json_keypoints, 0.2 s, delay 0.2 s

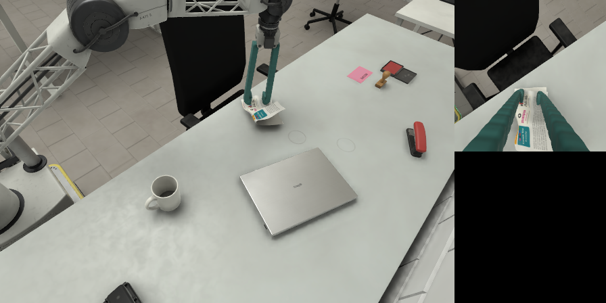R 429 1033 776, 0 0 -100, 66 75 0, 49. Camera 943 306 1535, -41 45 -79, 70 71 4
{"arm": {"points": [428.6, 1033.7, 896.1, 406.1, 1007.5, 776.2, 451.2, 1059.1, 776.0]}}

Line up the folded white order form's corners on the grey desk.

{"arm": {"points": [438.7, 1030.9, 892.5, 413.9, 1008.4, 772.5, 464.7, 1052.8, 772.6]}}
